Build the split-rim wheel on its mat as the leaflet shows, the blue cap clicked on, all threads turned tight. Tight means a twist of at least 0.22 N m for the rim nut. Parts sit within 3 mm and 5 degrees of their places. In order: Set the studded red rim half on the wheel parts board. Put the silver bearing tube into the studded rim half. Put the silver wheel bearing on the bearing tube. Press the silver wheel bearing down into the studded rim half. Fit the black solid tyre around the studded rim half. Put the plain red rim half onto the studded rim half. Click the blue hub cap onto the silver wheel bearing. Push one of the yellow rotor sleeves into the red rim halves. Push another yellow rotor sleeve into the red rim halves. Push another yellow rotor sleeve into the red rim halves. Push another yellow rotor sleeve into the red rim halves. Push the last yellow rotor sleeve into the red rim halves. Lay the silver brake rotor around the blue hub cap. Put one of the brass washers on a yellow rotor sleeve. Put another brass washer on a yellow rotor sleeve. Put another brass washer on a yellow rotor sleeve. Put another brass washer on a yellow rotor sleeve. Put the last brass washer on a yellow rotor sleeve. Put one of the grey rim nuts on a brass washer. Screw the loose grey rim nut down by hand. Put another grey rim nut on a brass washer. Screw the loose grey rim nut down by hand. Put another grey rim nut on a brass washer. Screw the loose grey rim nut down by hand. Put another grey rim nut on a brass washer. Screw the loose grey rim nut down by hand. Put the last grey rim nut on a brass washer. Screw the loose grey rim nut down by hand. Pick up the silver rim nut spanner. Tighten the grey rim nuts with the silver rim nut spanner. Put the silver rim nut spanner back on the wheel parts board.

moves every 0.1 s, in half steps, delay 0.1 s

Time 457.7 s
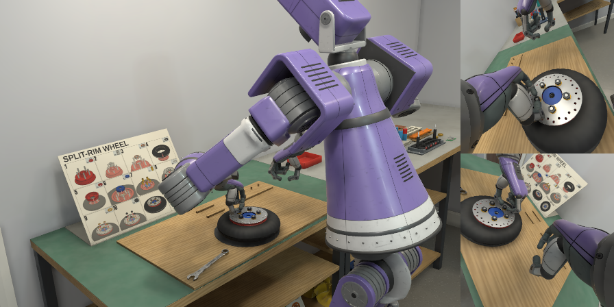C518 R539651616500600500404501527009t517530606i518564608m506543574r490540566e636588623 L500665588513599493476496403006t518468606i518437608m507456568r490458561e473612495

L497498500488394508500
L500500500487390507500r500501503
L500500500486390508500m500500502
L501500499486392508500
L501500499486398508500
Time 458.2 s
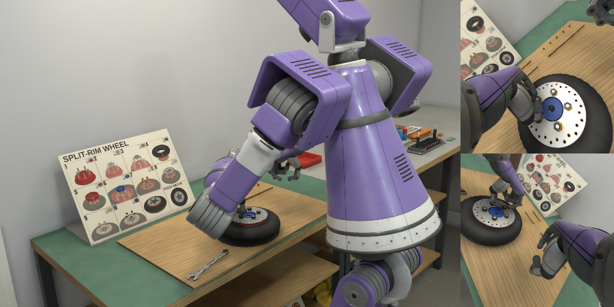C518 R539651616500600500404500527009t517530606i518564608m506543574r490540566e636588623 L499665588514599494566486426006t518468606i518437608m507456574r490460566e490625501

L504500499490430507500
hold
hold
hold
L500500500500504500500t500498500i500502500
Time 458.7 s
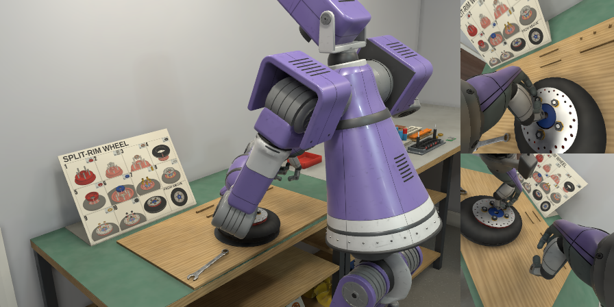C518 R539651616500600500404500527009t517530606i518564608m506543574r490540566e636588623 L499665588513599494590486458006t518468606i518437608m507456574r490460566e497628508

L500500500500510500500t500495500i501505500
L500500500501524499500
L500500500504542496500i501505500e463486472
L499500501509568495500t500501499i500501499
L499502501510588493500t500498497i500505497m500500498r500500499
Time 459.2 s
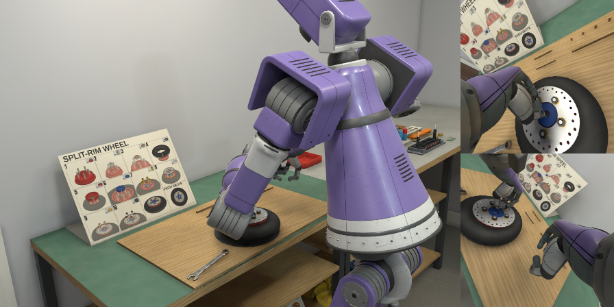C518 R540651616500600500404500527009t517530606i518564608m506543574r490540566e636588623 L500665588513599494577486438002t517465607i519441609m507456574r490460566e490625502

L499502501513598493500t501493495i501507495m500500497r500500497
L500500500514600492500t501492496i502509496m500500497
L500500500513600491500t501491496m500500497r500500497
L501500501512600492500i502510495m500500497r500500497
L501500501514602492500m500500497
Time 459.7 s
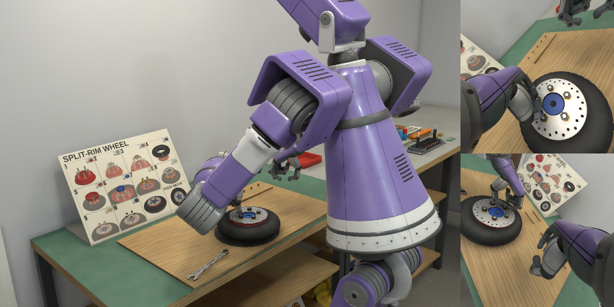C518 R539651616500600500404500527009t517530606i518564608m506543574r490540566e636588623 L499665588513599493500493400001t517465605i519441608m507456570r490460562e474613495

L501500501513600491500m500500497r500500497
L501500501512598492500
L501500501513600493500m500500497r500499497
L501500501514600492500
L503500500513600493500t502492497m500500497
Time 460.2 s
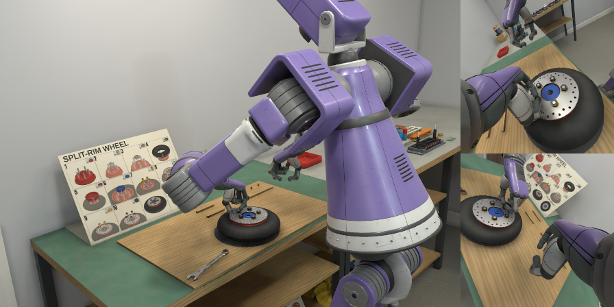C518 R539651616500600500404501527009t517530606i518564608m506543574r490540566e636588623 L499665589512599493422506438001t517465605i519441608m507456566r490459558e471607510

L503500500513602493500r500499499
L503500500513598493500
L503502497513598493500m500499499r500499499
L503500497512592495500
L501500499506562497500
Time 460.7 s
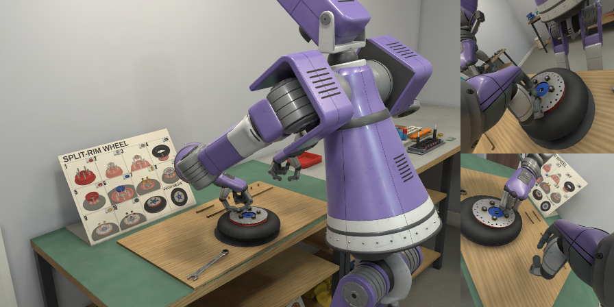C518 R539651616501600500404501527009t517530606i518564608m506543574r490540566e636588623 L500665589513599494404514524001t517465606i519442608m507456563r490458556e481601535

L500500497503524500500
hold
L499502499
hold
hold
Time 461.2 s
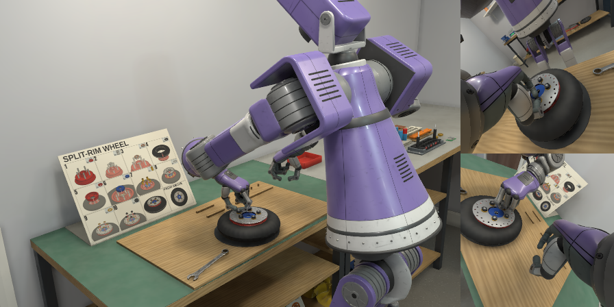C518 R539651616500600500404500527009t517530606i518564608m506543574r490540566e636588623 L500664589513599493411514542002t517465606i519442608m507455563r490458556e482601538

L499502499499496501500t502494497i501507495r500499500
L499502499499486501500t500498499i500503499
L499502499494450503500t500501500i500499500r500501500e472510455
L497502500488416505500t500501500r500501500
L496502498487398507500t500502500i500497500
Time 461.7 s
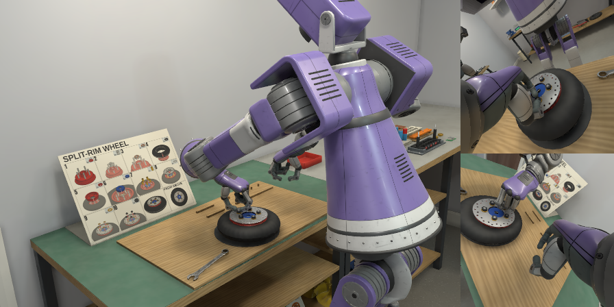C518 R540651616500600500404500527009t517530606i518564608m506543574r490540566e636588623 L500665589512599493403513519002t517466606i518441609m507455563r490458556e477603529

L497502500487394507500t500503500i500497500
L497500500488394505500t500502500
L497500500490394507500e474510401
L499498499490396507500
L501498499488400505500i500499500m500500501r500500501e506522427
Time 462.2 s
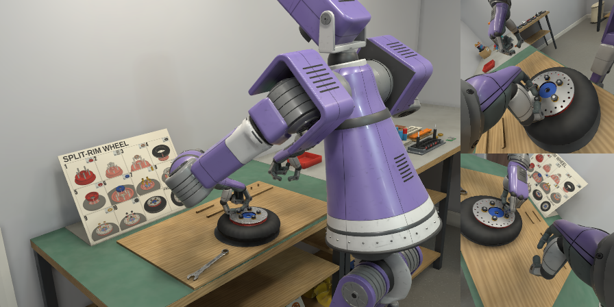C518 R539651616500600500404500527009t517530606i518564608m506543574r490540566e636588623 L499665589512599492428503430007t517468606i518438609m507455563r490458556e470607503

L503498500488398505500m500501503r500501502e536550439
L500500500487394507500m500501505r500501505
L500500500488394508500m500500506r500501505e555554477
L500498500488394508500i500500499m500500506r500501506
L500500500488394508500m500500505r500500505
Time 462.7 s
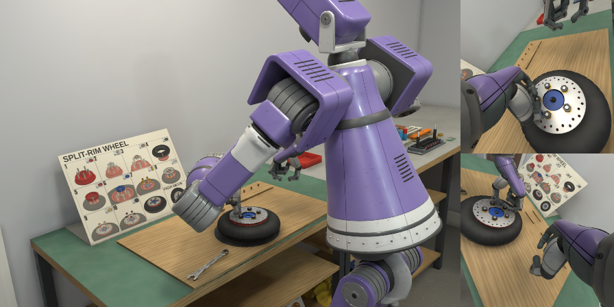C518 R539651616500600500404500527009t517530606i518564608m506543574r490540566e636588623 L499665588513599493514491401007t517468606i518437609m507456569r490459561e482620494

L499500499487394509500m500501504
L501500499486394508500t501500501r500500502
L503500497486400508500
L503500497490432507500
hold
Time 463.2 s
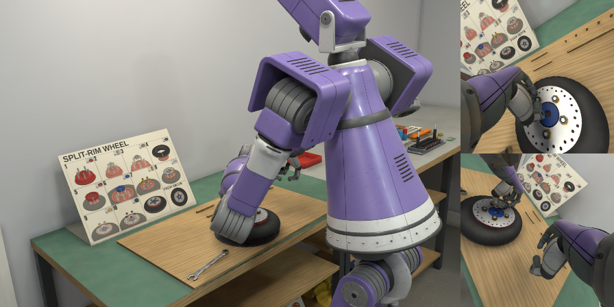C518 R540651616500600500404501527009t517530606i518564608m506543574r490540566e636588623 L499665588513599495587486453006t518468607i518437608m507457574r490460566e501630506

L500500500
hold
Lt500498500i500502500
L501500501500504500500t500495500i500505500
L500500500500508500500
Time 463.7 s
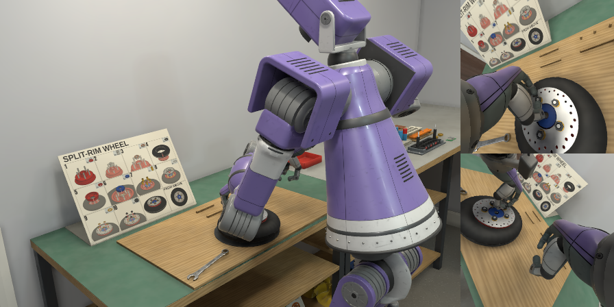C518 R539651616500600500404500527009t517530606i518564608m506543574r490540566e636588623 L499665588513599494590486458005t518468607i518438608m507457574r490460566e501630507

L500502500503522497500i500505500e477492484
L500502500504540496500t500502499i500501500
L497502500509568495500t500498497i501503498r500500499
L499502501513594493500t500494496i501506496m500500497r500500497
L500500500514608492500t501491495i502508495
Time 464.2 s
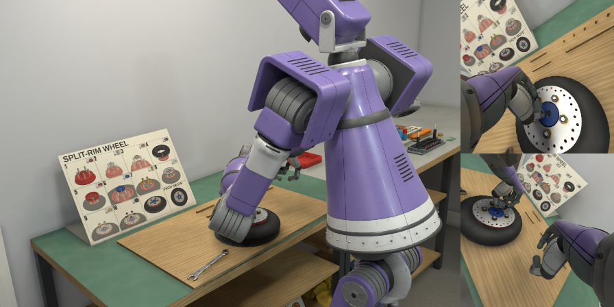C518 R539651616500600500404500527009t517530606i518564608m506543574r490540566e636588623 L499665588513599493566487426002t518467606i518441608m507457574r490460565e490626498

L501500501514612492500m500500497r500500497
L501500501514610492500i502510496m500500497r500500497
L501500501514608492500i501510495m500500497
L501500501513604491500m500500497r500500497e446446530
L500500500513600491500m500500497r500500497
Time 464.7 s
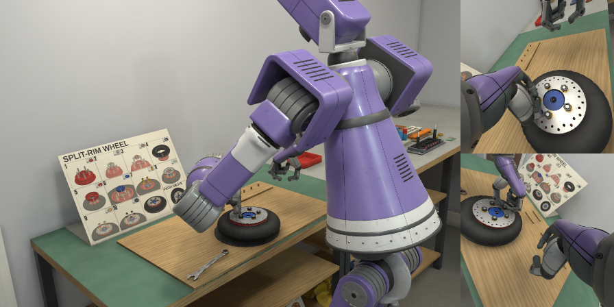C518 R539651616500600500404501527009t517530606i518564608m506543574r490540566e636588623 L499665589512599493473497404002t518466606i518441608m507457568r490460561e473612497

L500500500514604492500
L503500500514608492500m500500497r500499498
L503500500513610493500
L503500500513612493500
L503500500514612492500t500492497i502511494m500499498r499499499
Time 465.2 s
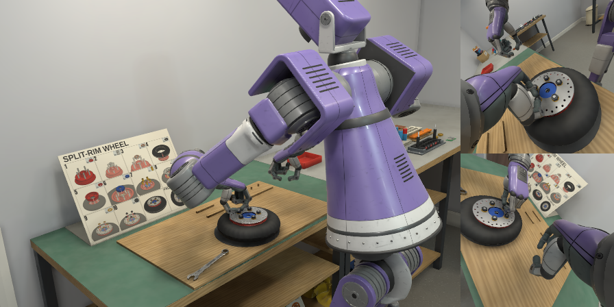C518 R539651616500600500404500527009t517530606i518564608m506543574r490540566e636588623 L500665589513599493406510468002t518465605i518441608m507457564r490459557e475606519

L503500497514612492500e538462612
L501500499512584495500
L500500500504540499500m500499500r500499499
hold
L499500499
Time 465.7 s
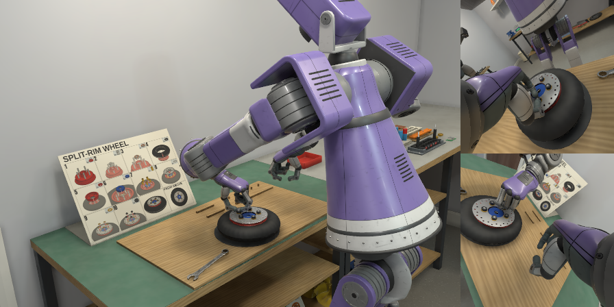C518 R540651616500600500404500527009t517530606i518564608m506543574r490540566e636588623 L500665589513599493408515536002t518465606i518442609m507455563r489457556e481601536

Lt500493497
L499500499500496500500t500497498i501505497
L499500499500492500500t500501500i500499500
L499502499497468503500
L497502500491432505500t501502500i500498500
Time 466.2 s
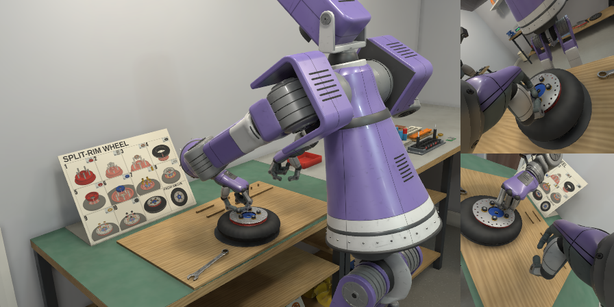C518 R540651616500600500404500527009t517530606i518564608m506543574r490540566e636588623 L500665589513599493406514531002t518466606i518441609m507455563r490457556e480602533

L497502500488408505500t500503501i499497500e460524409
L497500500488400505500t500502500
L497498500488400505500i500498500
L499498501488398505500i500498500m500501502r500501502
L500498500493426504500i500499499m500501505r500501505
